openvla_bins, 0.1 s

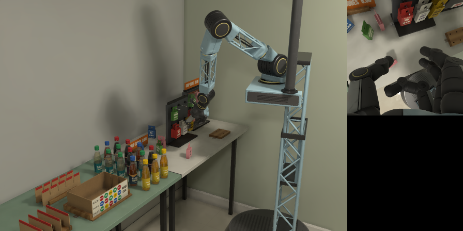R 132 54 2635, -22 62 75, 83 -28 47, 62, tips 0 -40 176, 30 42 178, 0 45 178, -30 -26 119. Base. Camera 1901, 0 -95 -31

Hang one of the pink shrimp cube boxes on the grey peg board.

127 131 128 124 123 131 104 128 128 128 128 128 128 128 128 128 128 128 128 128 128 128
